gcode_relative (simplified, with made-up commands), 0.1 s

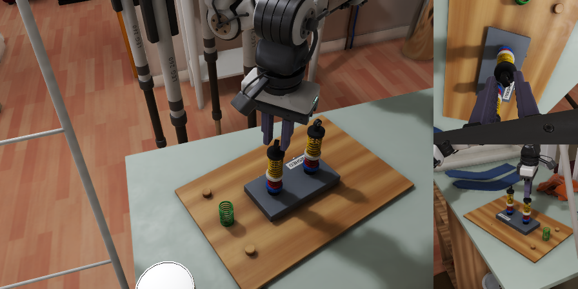R 689 -223 173, 0 0 -100, -91 -42 0, 21. Base. Camera 1026 -535 624, -61 35 -71, 56 83 -8

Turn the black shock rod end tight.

G91 G1 X-0.1 Y-0.1 Z0.4 A0.1 B-0.1 C1.9 S7.3
